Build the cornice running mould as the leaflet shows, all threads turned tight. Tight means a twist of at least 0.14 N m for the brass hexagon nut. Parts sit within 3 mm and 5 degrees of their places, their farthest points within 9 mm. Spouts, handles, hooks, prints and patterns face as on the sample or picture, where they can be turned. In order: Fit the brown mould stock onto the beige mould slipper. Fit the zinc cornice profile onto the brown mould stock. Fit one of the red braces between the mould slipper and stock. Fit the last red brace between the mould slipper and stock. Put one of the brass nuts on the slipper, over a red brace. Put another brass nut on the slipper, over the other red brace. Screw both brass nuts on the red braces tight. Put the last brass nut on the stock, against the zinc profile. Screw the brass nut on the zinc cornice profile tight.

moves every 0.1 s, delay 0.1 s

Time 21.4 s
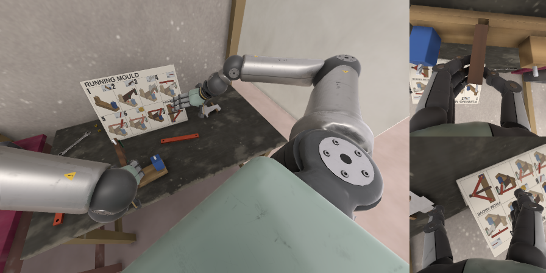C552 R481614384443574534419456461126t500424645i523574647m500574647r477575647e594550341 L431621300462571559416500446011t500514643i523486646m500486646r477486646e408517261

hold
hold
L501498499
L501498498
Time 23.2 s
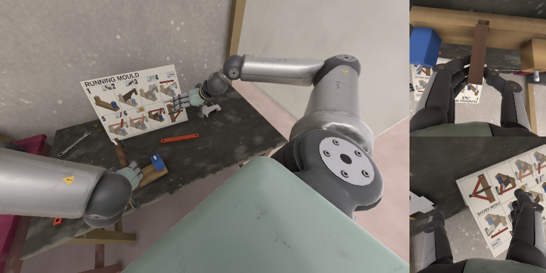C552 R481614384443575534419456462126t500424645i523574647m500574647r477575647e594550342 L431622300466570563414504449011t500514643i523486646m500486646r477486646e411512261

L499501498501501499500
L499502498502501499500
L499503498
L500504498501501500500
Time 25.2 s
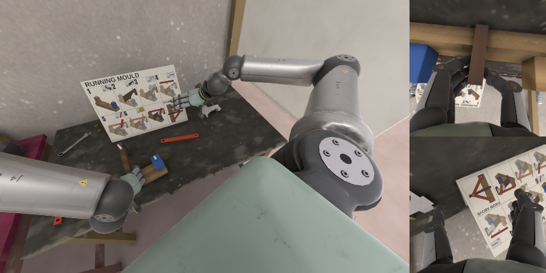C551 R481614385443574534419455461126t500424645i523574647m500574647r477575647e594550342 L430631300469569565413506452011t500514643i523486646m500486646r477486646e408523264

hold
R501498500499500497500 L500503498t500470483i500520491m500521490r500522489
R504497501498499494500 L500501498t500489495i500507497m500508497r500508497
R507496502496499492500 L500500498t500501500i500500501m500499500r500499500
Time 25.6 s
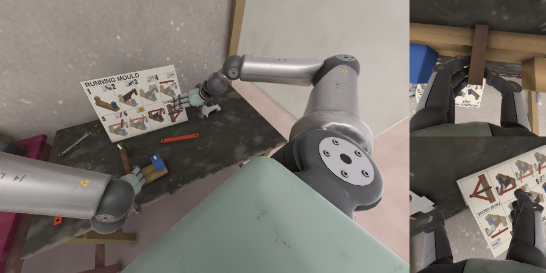C551 R481614385445576533418457462126t500424645i523574647m500574646r477575647e592549343 L430631300469569565413506452011t500515643i523486646m500486646r477486646e407523264

R510496502495499490500 L501500497i500499500
R512495504495499489500 L501498497r500499500
R515496506495499487500 L501495496t500500499i500500499m500499500
R517497508494499485500 L502489494t500502500i500498500m500498500r500498500
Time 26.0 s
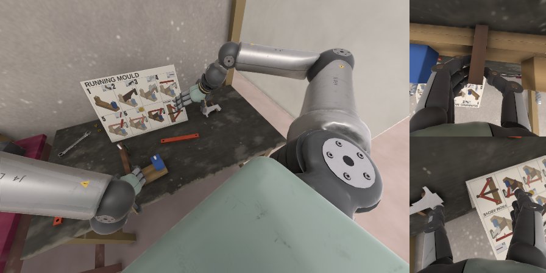C552 R486613386456586526413467463126t500424645i523574647m500574646r477575647e587546346 L430631299469569565413506451016t500517644i523484647m500484647r477483647e409522264

R519497510493499485500e475485511 L504484492t500507500i500493499m500492499r500492499
R520499512492498485500e474483510 L505480490t500512501i500489500m500490500r500490500
R522502515492498484500e471481509 L505479492500500499500t500510501i500492500m500492500r500492500e480503487
R523506518493498485500e469479509 L500481500499501496500t500506501e448511466
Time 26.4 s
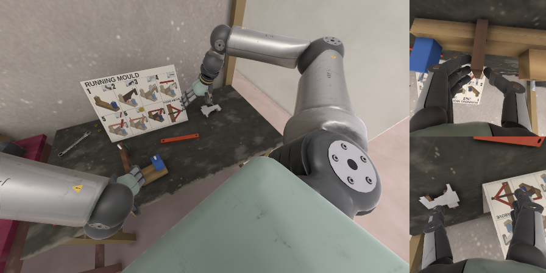C552 R495613391475596515409482463126t500424645i523574647m500574646r477575647e577539350 L432623297469569565413506452030t500524644i523477646m500476646r477476647e408518261

R522510522493497486500e467479507 L493486509498502492500m500499500e431517447
R521514524494497488500e467485507 L489487520498504490500
R520518525495498491500e469495507 L487488526499505489500
R518522525496498493500 L482485531499506487500
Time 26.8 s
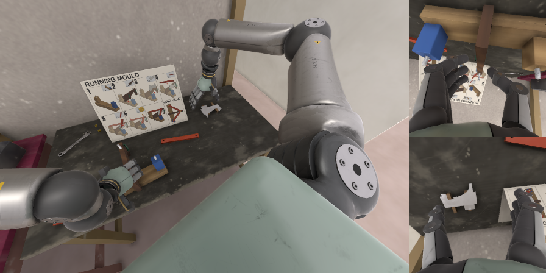C552 R504617400492600505408495461126t500424645i523574647m500574646r477575647e567533352 L430618301477574564412513454036t500528645i523474646m500474647r477474647e387523244

R515525524497498495500 L477483532499507486500
R510526520499498498500 L472482525501508487500
R505525516500499499500 L471483514502508489500
R503522510 L474485502503507491500
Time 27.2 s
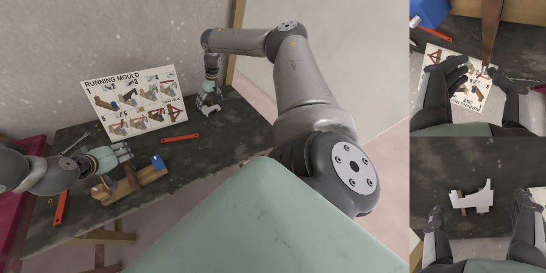C552 R511628410499600500409499458126t500424645i523574647m500574646r477575647e557536354 L422612313497577564412529462036t500528645i523474646m500474647r477474647e372531218

R502519505500500500500 L479488495503506494500
R501512501 L488493494502504497500
R500504500 L496497497
hold
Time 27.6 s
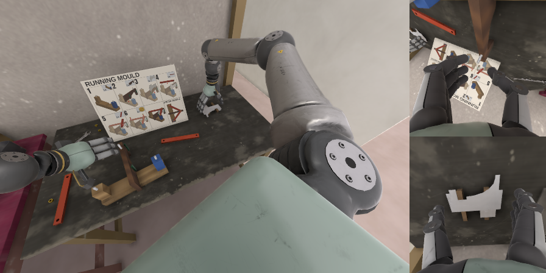C551 R512636414500600499409500458126t500424645i523574647m500574646r477575647e553541356 L414607314510574566412538470036t500528645i523474646m500474647r477474647e369536203

hold
hold
hold
L500500498
R500498498 L500501498
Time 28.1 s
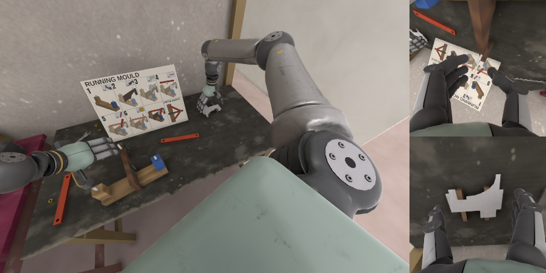C552 R512636414500600500409500458126t500424645i523574647m500574646r477575647e553541356 L413607314510574566412538470036t500528645i523474646m500474647r477474647e368536202

hold
hold
hold
R503505500
R505512502500500499500
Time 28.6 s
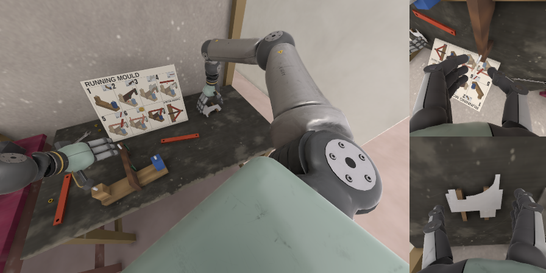C551 R512636414500600500409500458126t500424645i523574647m500574646r477575647e553541356 L413607314510574566412538470036t500528645i523474646m500474647r477474647e368536202

R504514502 L500499499
R501512500
R501510499
R500507499
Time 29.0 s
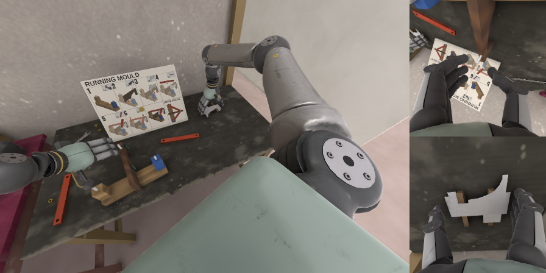C552 R513642415501600499409500458126t500424645i523574647m500574646r477575647e551544356 L413607314510574566412538470036t500528645i523474646m500474647r477474647e368536202

hold
R500500498
hold
hold
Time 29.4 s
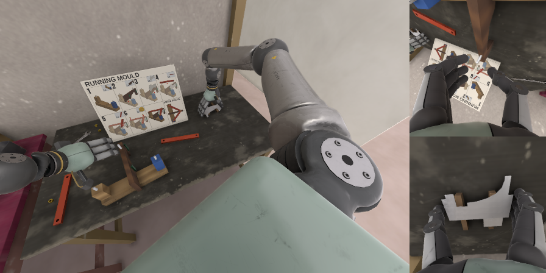C552 R513644415501600500409501458126t500424645i523573647m500574647r477574647e551545356 L413607314510574566412538470036t500528645i523474646m500474647r477474647e368536202

Rt500502500i500498500m500498500r500498500
Rt500506500i500495500m500494500r500494500
Rt500509500i500492500m500491500r500491500
Rt500509500i500496500m500495500r500496500
Rt500500499i500497500r500496500
Rt500501501i500500501r500499500
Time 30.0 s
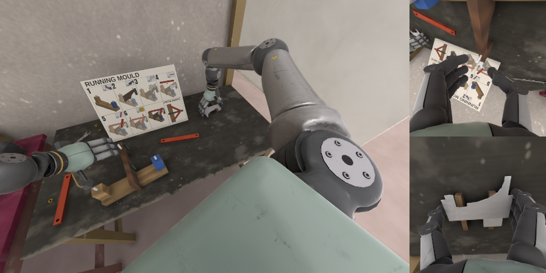C552 R513644415501600500409501458120t500430645i523568647m500568646r477568647e551545356 L413607314510574566412538470036t500528645i523474646m500474647r477474647e368536202

Rt500507503i500497501m500495501r500496501
Rt500514505i500495502m500493502r500495502
Rt500515504i500494501r500494502
Rt500515503i500492501m500492502r500492502
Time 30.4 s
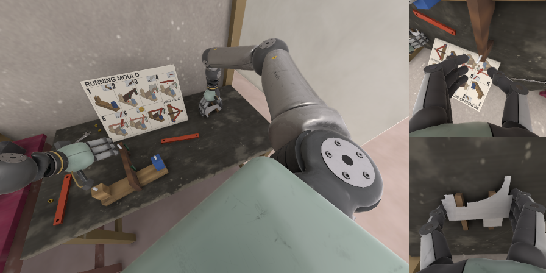C552 R513644415501600500409501458118t500431646i523567647m500567647r477567647e551545356 L413607314510574566412538470036t500528645i523474646m500474647r477474647e368536202

Rt500514503m500491502
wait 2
R501497499 L505498501500500498500t500498500i500501500m500502500r500502500e501497505
R501494499 L510497504499500496500t500495500i500504500m500505500r500505500
R500491499 L513496506500500496500
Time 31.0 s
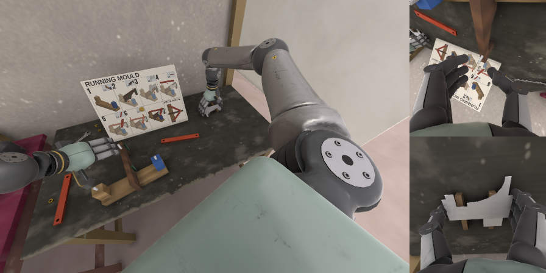C551 R514643415501600500409501458118t500431646i523567647m500566647r477567647e551545356 L415607315512574566414540470033t500527645i523475646m500476647r477475647e369535204

R500489499 L515496506500500496500t500495500i500504500m500505500r500505500
R500486498 L517495507500500496500t500498500i500501500m500501500r500501500
R500483497500499501500 L519494508499500496500t500488496i500506498m500506498r500506498
R499481496499495503500 L522493510499500495500t500499500i500501500m500501500r500502500
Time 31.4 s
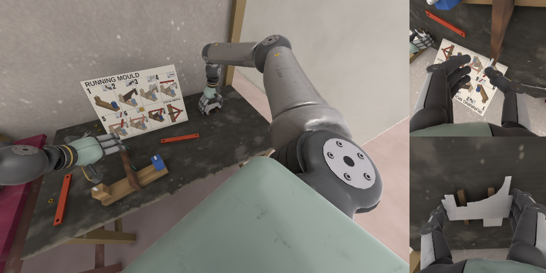C552 R513639415500600500409500458118t500431646i523567647m500566647r477567647e552543356 L421606318516574565416545470026t500523645i523478646m500479646r477479647e369535208

R497480493498491506500 L524492511500500495500t500497499i500501500m500502500r500502500e506495521
R493480487498486509500 L526492512499500494500t500486495i500507499m500508498r500508498e507494523
R489482479497482512500 L526490513499500494500t500502501i500499500m500500501r500499500
R483482473497479515500 L526490513499500494500i500500501
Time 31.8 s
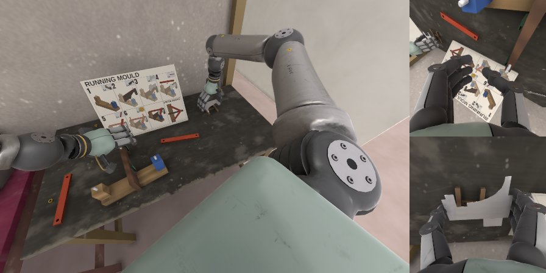C552 R511631411490599496418490444118t500431646i523566647m500566647r477567647e558539355 L432603323522574564420551469012t500514642i523483645m500485645r477484645e372532216

R478484468498477517500 L526491513499500494500
R474485464499476517500 L525491513499500494500r500498501
R472487463500477518500 L523492512499500494500m500499500
R470488462500477519500 L520492511499500494500e509497518
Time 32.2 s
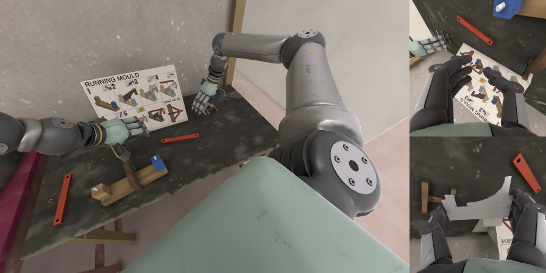C552 R498624395466593486451470418118t500431646i523566647m500566647r477567647e572540351 L444598330529573562425558467021t500520645i523481647m500482647r477481647e375532228

R471490462501478519500 L518494510499500495500
R470491461502479519500 L516495510499500496500
R468492461503479519500 L514497509499500496500
R467492461503480520500e507507498 L511499508499500496500
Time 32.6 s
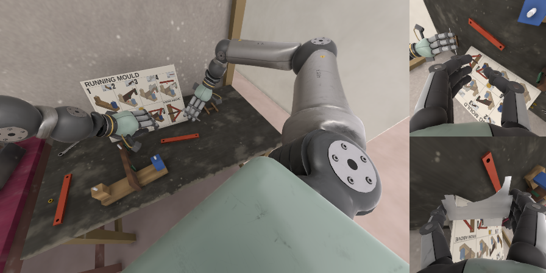C552 R484620379448582475490464407118t500431646i523566647m500566647r477567647e579544349 L451597335534572561429562466022t500520645i523481647m500481647r477481647e378531234

R467493461503481521500e506507499 L508502507499500496500
R467493462504483521500 L504501504
R467494463505484521500
R470494466505486521500 L500499499
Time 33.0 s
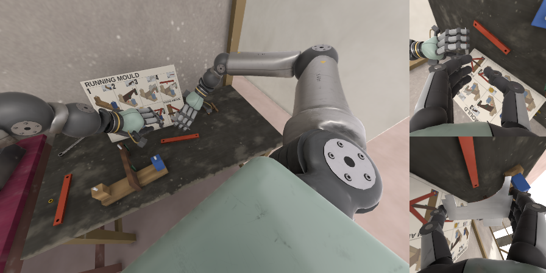C552 R472618365436568465521471407118t500431646i523566647m500566647r477567647e581546349 L454597337536571560431564465022t500520645i523481647m500481647r477481647e380532237

R475496472504488519500
R481497480503491515500
R487498486503493512500
R494499492502496507500
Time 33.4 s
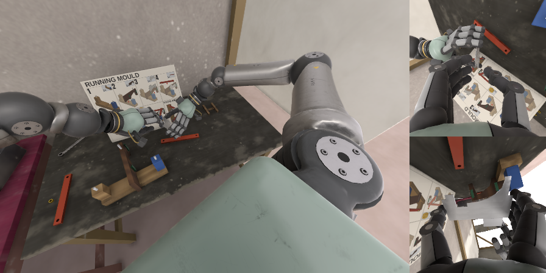C552 R461616354426552456543486411118t500431646i523566647m500566647r477567647e580552349 L454598337536571560431564465022t500520645i523481647m500481647r477481647e380532237

R498499497
hold
L500499498
hold
Rt500513503i500492503m500492502
hold
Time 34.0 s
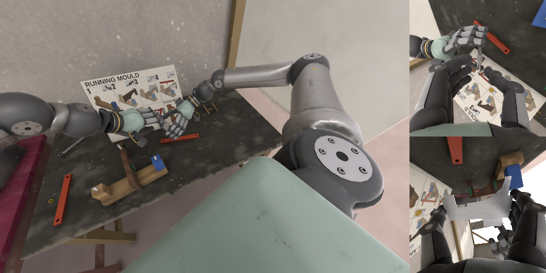C552 R460616354426550456544487411118t500431646i523566647m500566647r477567647e580552349 L454598337536571560431564465022t500520645i523481647m500481647r477481647e380532237

R500500499
hold
hold
hold
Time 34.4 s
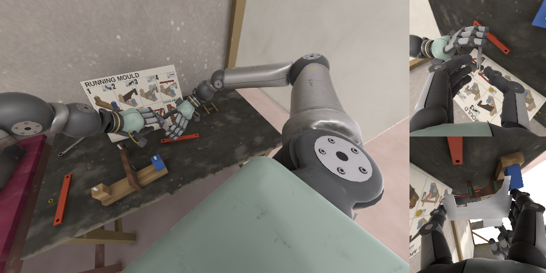C552 R460616354426550456544487411118t500430646i523566648m500566647r477566647e580552349 L454598337536571560431564465022t500520645i523481647m500481647r477481647e380532237

L504504501500499499500t500497500i500504500m500504500r500504500
L508509505t500496499i500503499m500503499r500503499
L508512507t500481492i500511496m500511496r500510496
L506510508t500499500i500502500m500502500r500502500
L505509506t500492497i500505499m500505499r500505499
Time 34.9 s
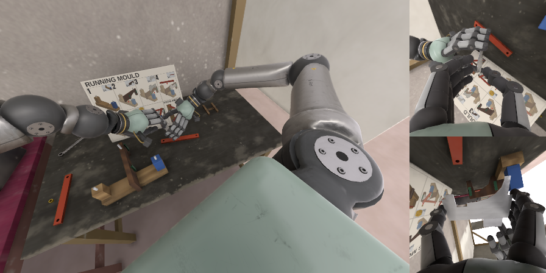C552 R460616354426550456544487411118t500430646i523566648m500566647r477566647e580552349 L457602340536571560432564465007t500512642i523487645m500487645r477487645e381536241

L504508505500500500500t500482491i500510496m500511496r500511496
L503506504t500502501i500499500m500500501r500499500
L503504503t500508504i500495502m500495502r500495502
L502502501t500514506m500493502
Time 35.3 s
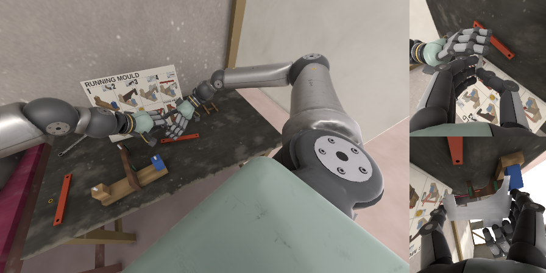C552 R460616354426550456544487411118t500430646i523566648m500566647r477566647e580552349 L458605343536571560432564465000t500505639i523492643m500490645r477493643e383537244

Lm500495501
Lt500504502m500498501
hold
Lm500501500
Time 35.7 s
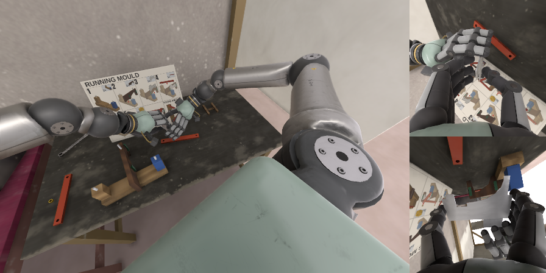C552 R460616354426550456544487411118t500430646i523566648m500566647r477566647e580552349 L459605343536571560432564465015t500517645i523485646m500485647r477485646e383538244

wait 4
Lt500496500i500503500m500504500r500503500
Lt500494500i500505500m500506500r500505500
hold
Lt500494500i500505500m500506500r500505500
Lt500494499i500505500m500506499r500505500
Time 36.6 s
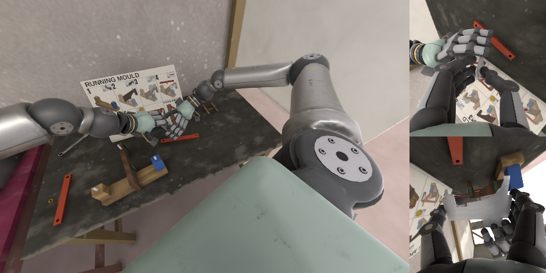C552 R460616354426550456544487411118t500430646i523566648m500566647r477566647e580552349 L459605343536571560432564465005t500512645i523489646m500490647r477489646e383538244

Lt500494499i500505500r500505500
Lt500498500i500505500m500501500r500505500
Lt500489495i500504498m500506498r500505498
Lt500479488i500509495m500512495r500510495
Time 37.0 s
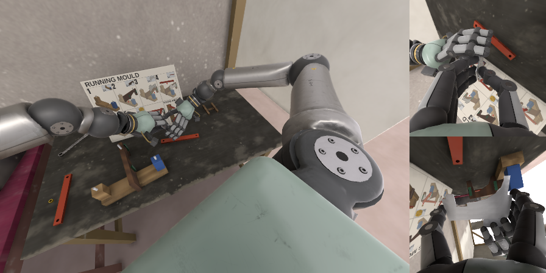C552 R460616354426550456544487411118t500430646i523566648m500566647r477566647e580552349 L459605343536571560432564465000t500508645i523494646m500494647r477493647e383538244

L499499499t500470480i500514492m500517491r500514492
Lt500472481
Rt500507502i500496501m500497501r500497501 Lt500472482i500514493m500517492r500515493
Rt500501500i500500501m500500501r500500501 Lr500515493
R501499499t500499500i500501500m500501500r500501500 L500498498m500517492
hold
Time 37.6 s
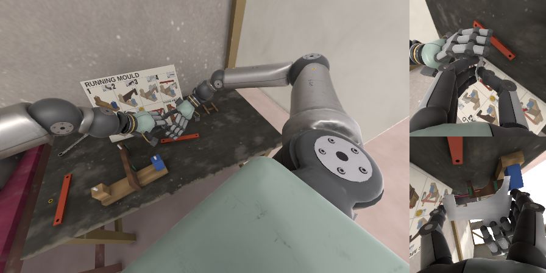C552 R460616354426550456544487411120t500429645i523568648m500567647r477567647e580552349 L459605343536571560432564465000t500507644i523494646m500494646r477494646e383538244

R502498500t500499500i500501500m500501500r500501500
R503497500
R505495502t500496500i500503500m500504500r500505500
R508493503r500504500
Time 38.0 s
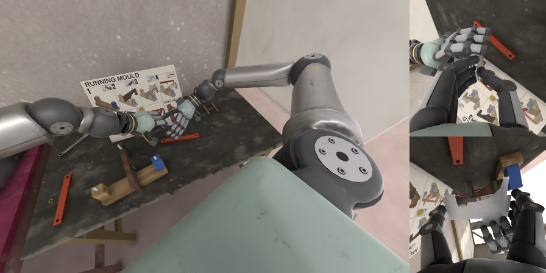C552 R462615355426550456544487411124t500427645i523569648m500569647r477569647e581552349 L459605343536571560432564465000t500507644i523494646m500494646r477494646e383538244

R512491506t500497500i500502500m500504500r500504500 L498500497500500502500
R515488508i500502500m500503500 L494500494499500505500
R511489506504499501500i500502499r500501500 L489501491498499507500e503488500
R502493500511497503500i500502499 L483502487498499509500e502485497
